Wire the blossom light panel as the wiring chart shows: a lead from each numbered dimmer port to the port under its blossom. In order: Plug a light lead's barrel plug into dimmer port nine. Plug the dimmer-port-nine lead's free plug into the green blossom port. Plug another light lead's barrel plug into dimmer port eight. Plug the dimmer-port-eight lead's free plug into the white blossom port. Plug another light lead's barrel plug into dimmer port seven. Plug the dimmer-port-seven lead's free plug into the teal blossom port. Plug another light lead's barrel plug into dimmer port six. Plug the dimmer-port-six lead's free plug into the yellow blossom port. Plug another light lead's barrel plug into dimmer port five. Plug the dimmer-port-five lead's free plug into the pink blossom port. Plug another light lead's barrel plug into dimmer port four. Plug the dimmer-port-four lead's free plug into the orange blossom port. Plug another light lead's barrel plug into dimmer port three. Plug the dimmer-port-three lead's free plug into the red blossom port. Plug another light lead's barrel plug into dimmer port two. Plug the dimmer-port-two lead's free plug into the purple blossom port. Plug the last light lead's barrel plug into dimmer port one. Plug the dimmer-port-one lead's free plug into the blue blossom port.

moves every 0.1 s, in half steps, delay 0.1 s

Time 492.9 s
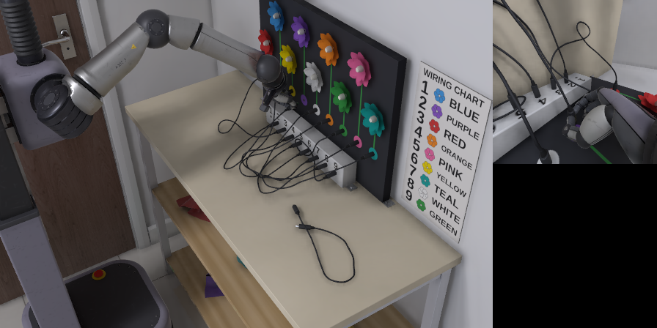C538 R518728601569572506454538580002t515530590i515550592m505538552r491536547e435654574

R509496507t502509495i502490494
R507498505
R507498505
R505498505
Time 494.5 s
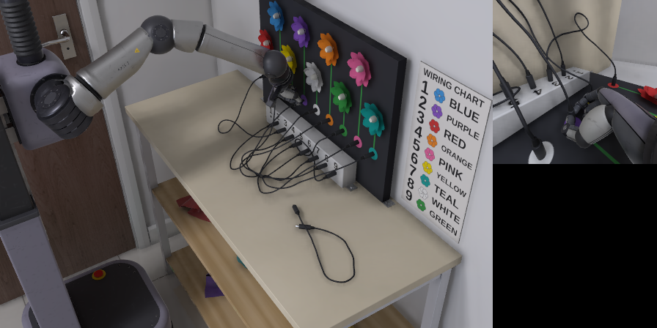C538 R521727603569572506454538580002t517529590i515549591m505538552r491536547e436657575

R498492502t501517489i504483489m500499501
R499492504t501518489i503482488
R503494504t501519488i502482487
R506494501
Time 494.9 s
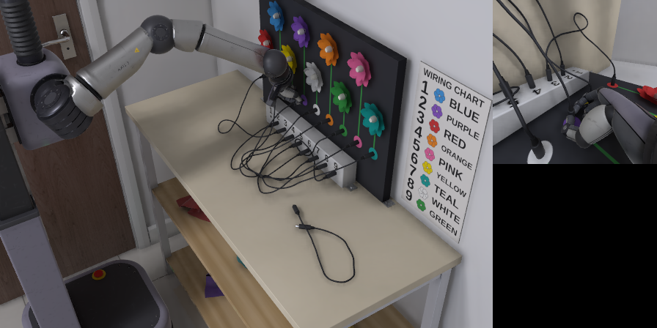C538 R521727604569572506454538580001t517529591i515549592m505537553r491536547e436657575

R510496499m500501499
R512498500
R512498500
R514500502
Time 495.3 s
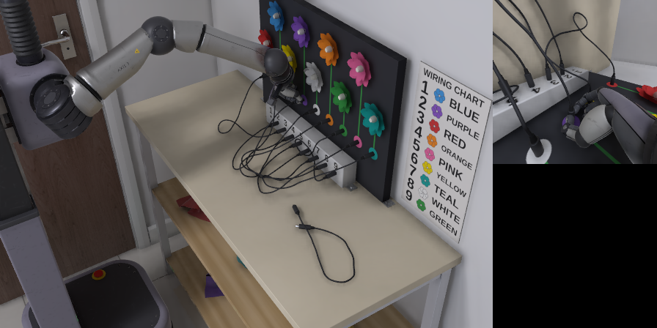C538 R522726604569572506453538580002t517530591i516549591m505538552r491536547e437658574

R515500504
R515500506
R515498508
R517498508
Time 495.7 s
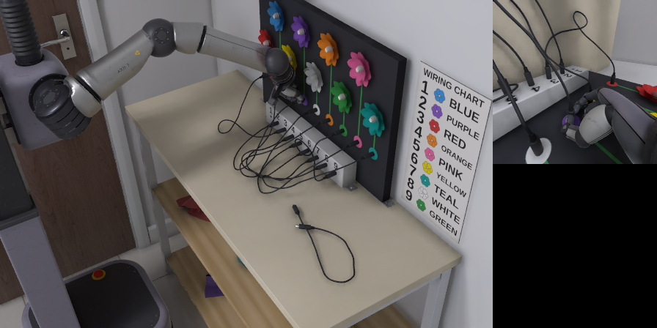C538 R523726604569572506453538580002t518529591i516549591m505538552r491536547e437659574

R519498508
hold
R514500500
R514502500
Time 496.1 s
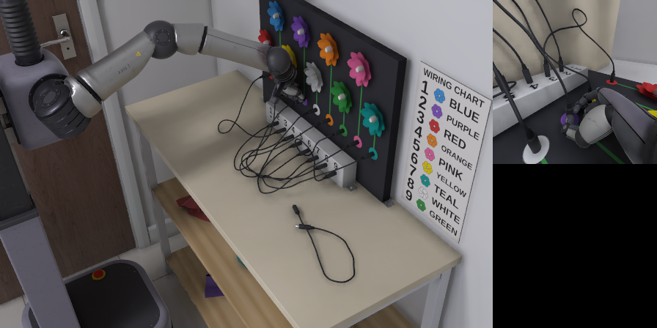C538 R524726605569572507453538580001t517530590i516549591m505538552r491536547e438660574

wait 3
R512502502500502500500
hold
hold
R506502501
R500504500
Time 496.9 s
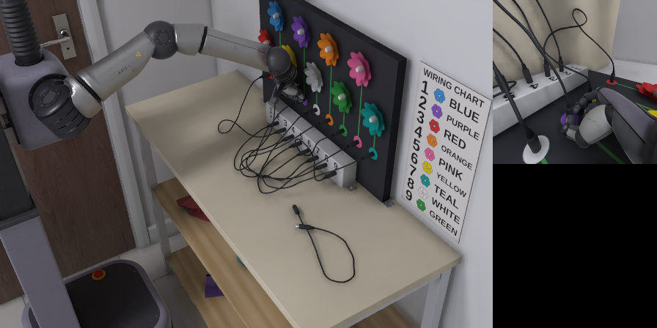C538 R524726605569572507453538580001t517530590i516549591m505538552r491536547e438660574

R496504499
R494504497
hold
hold
